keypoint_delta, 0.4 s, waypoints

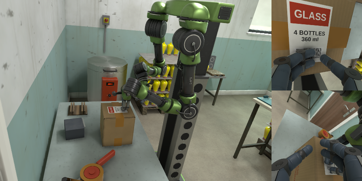R 83 522 1022, -17 42 -89, -71 -68 -18, 15, tips 0 -17 145, 12 15 146, -12 15 146. L -12 567 1006, -8 95 30, -23 -31 92, 9, tips 0 15 146, 12 -11 145, -12 -10 145. Base. Camera 785, 5 41 91, 99 -11 0

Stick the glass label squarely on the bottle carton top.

R499500500498497500505503501t500500500i500500500m500501500 L498492501500498505503501495t500500500i500495503m500495502 B500500500
